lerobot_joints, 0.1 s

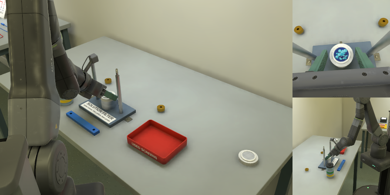R joints 10 38 121 -114 32 -29, 520 -161 68, 42 -57 -71, -80 -60 0, 65. Torso joints 457. Camera -444 -193 668, 83 -10 -55, -14 -99 -4
{"j1.pos": 9.5, "j2.pos": 37.8, "j3.pos": 120.6, "j4.pos": -113.7, "j5.pos": 32.2, "j6.pos": -28.8, "grip.pos": 59, "t1.pos": 456.9}

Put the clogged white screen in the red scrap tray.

{"j1.pos": 9.5, "j2.pos": 37.7, "j3.pos": 120.6, "j4.pos": -113.5, "j5.pos": 32.1, "j6.pos": -29.0, "grip.pos": 14, "t1.pos": 456.9}
